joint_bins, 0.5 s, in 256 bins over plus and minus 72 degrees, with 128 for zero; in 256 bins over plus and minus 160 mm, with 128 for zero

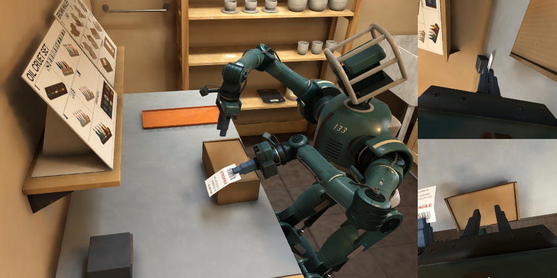R joints 127 13 -105 72 -62 92 55, 509 -46 1058, 15 -1 -99, 0 -100 1, 32. L joints 107 47 -96 133 -147 84 1, 507 142 1020, 94 -1 -34, -34 1 -94, 0. Torso joints 264. Base. Camera 804 982 1728, -20 -81 -55, -98 22 3

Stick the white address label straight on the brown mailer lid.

128 128 128 128 128 128 128 75 137 83 124 124 139 157 158 0 128 128 128 128
